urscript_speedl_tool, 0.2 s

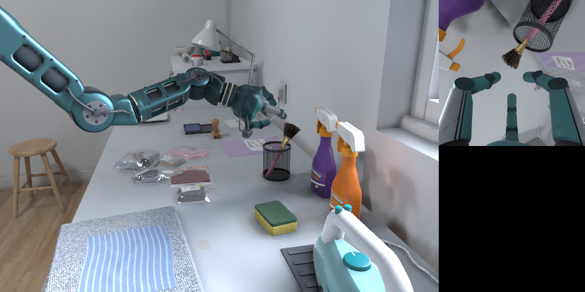R 141 257 974, 70 45 56, -62 0 78, 46, tips 0 -32 153, 27 16 152, -27 16 152. Camera 453, -1 34 94, 100 4 0

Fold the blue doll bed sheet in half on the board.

speedl(in_tool([-0.010, 0.000, -0.005, 0.00, 0.00, 0.00]), a=5)
rq_move(175)
set_thumb([0.000, 0.000, 0.000])
set_index([0.000, 0.000, 0.000])
set_middle([0.000, 0.000, 0.000])
